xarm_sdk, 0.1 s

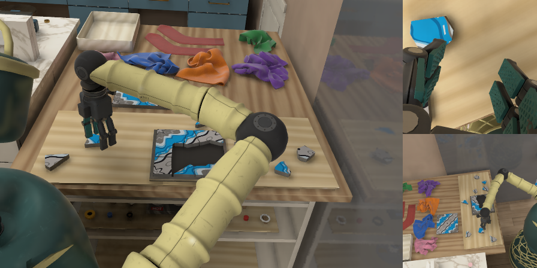R 478 280 897, 0 0 -100, -8 -100 0, 65. Base. Camera -63 -492 1615, 64 47 -60, 63 -77 6
arm.set_servo_cartesian([477.9, 280.2, 897.0, 179.9, -0.2, -4.5])
arm.set_gripper_position(491)
base.move(0.0, 0.0, 0.0)

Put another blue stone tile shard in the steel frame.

arm.set_servo_cartesian([423.3, 316.2, 896.0, 180.1, 0.3, 1.8])
